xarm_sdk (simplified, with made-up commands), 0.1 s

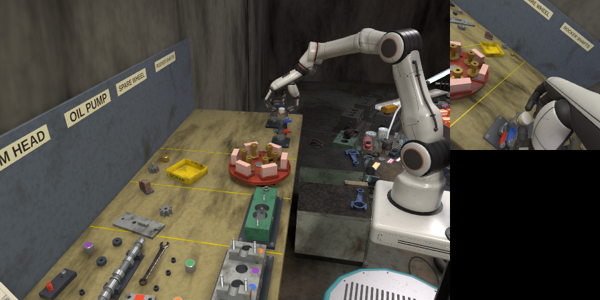R 615 -311 159, -1 3 -100, 97 26 0, 21, tips 24 36 154, 24 97 156, 9 61 103, -14 56 89, -31 58 80. Camera 247 1145 737, 37 -81 -46, -92 -39 -4
arm.set_servo_cartesian([614.8, -310.5, 158.6, 180.0, -1.8, 105.1])
arm.set_gripper_position(133)
arm.move_thumb(23.5, 36.1, 154.4)
arm.move_index(24.2, 96.5, 156.3)
arm.move_middle(9.2, 61.1, 102.8)
arm.move_ring(-13.7, 56.3, 89.4)
arm.move_little(-31.1, 57.6, 80.0)

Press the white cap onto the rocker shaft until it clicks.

arm.set_servo_cartesian([613.6, -310.0, 181.2, 180.0, -1.7, 105.1])
arm.set_gripper_position(155)
arm.move_thumb(23.6, 33.8, 154.4)
arm.move_index(23.3, 99.3, 156.6)
arm.move_middle(9.2, 61.5, 104.4)
arm.move_ring(-13.8, 56.3, 91.6)
arm.move_little(-31.1, 57.6, 81.9)
